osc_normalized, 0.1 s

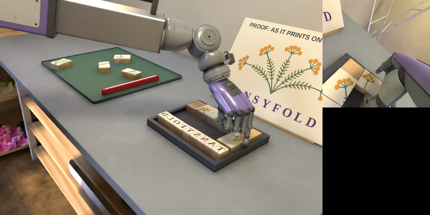R 629 -481 50, 0 0 -100, 2 -100 0, 33, tips 15 11 122, 15 84 123, 6 35 83, -8 30 76, -18 31 68. Base. Camera 99 -868 443, 55 70 -46, 79 -61 2

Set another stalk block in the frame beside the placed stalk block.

[0.000, 0.083, 0.032, 0.001, 0.003, 0.039, 0.28, 0.000, 0.000, 0.000, 0.000, 0.000, 0.000, 0.000, 0.000, 0.000, 0.000, 0.000, 0.000, 0.000, 0.000, 0.000, 0.000, 0.000, 0.000]
